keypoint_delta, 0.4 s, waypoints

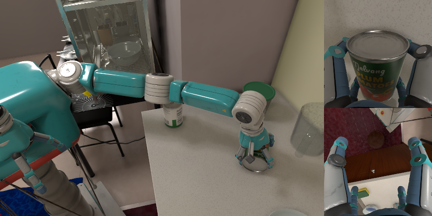R -322 385 262, 0 100 0, 75 0 66, 126, tips 0 -73 123, 72 0 123, 0 72 123, -72 0 123. L 257 591 410, 29 96 1, -88 27 -40, 98, tips 0 55 123, 53 0 123, 0 -56 124, -56 0 123. Camera 1533, -5 67 74, 100 8 0

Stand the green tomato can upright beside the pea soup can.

R499500500501500500501500500 L405399475590481464517474509t500462494i445499481m501558482r556499483
